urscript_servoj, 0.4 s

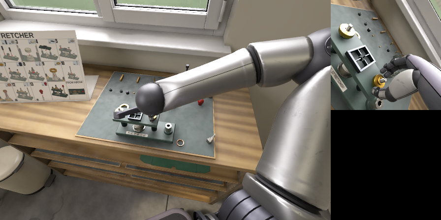R joints 139 41 50 131 77 70 -75, 436 -95 928, -1 0 -100, 95 -31 -1, 31, tips 13 17 105, 20 61 105, 6 61 105, -8 34 55. Torso joints 682. Base. Head -20 51. Camera 122 -27 1349, 59 -21 -78, -34 -94 0
servoj([2.4308, 0.7134, 0.8657, 2.2883, 1.3498, 1.2296, -1.3159])
rq_move(156)
set_thumb([0.013, 0.017, 0.105])
set_index([0.020, 0.061, 0.105])
set_middle([0.006, 0.061, 0.105])
set_ring([-0.008, 0.034, 0.055])
set_torso([0.682])
set_base([0.000, 0.000, 0.0000])
set_head([-0.3510, 0.8947])

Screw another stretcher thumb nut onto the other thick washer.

servoj([2.4245, 1.0355, 0.8091, 2.2410, 1.5867, 0.7587, -2.6251])
rq_move(155)
set_thumb([0.013, 0.018, 0.105])
set_ring([-0.009, 0.034, 0.055])
set_base([0.000, 0.000, 0.0001])
